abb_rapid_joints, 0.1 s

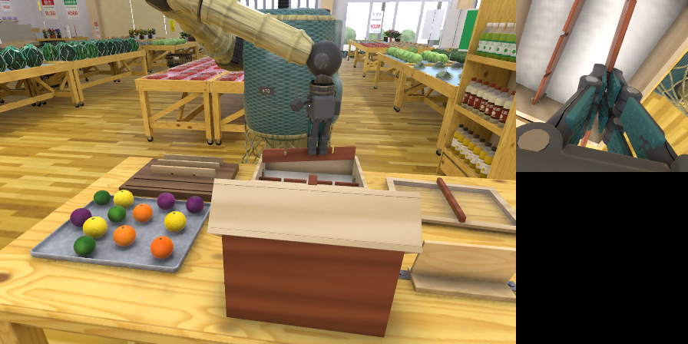R joints 115 -3 73 103 112 68 -23, 513 296 113, 0 0 -100, -86 -51 0, 4. Torso joints 559. Base. Camera 1325 509 423, -82 -40 -42, -44 90 0
MoveAbsJ [114.6,-3.5,73.0,102.8,111.5,67.8,-22.6], vmax, fine, tool0;
g_MoveTo 4.2;
Set_torso [558.8];
Set_base [0.0,0.0,0.0];

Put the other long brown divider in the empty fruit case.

MoveAbsJ [114.4,-4.2,71.6,102.6,111.2,66.3,-17.1], vmax, fine, tool0;
g_MoveTo 0.0;
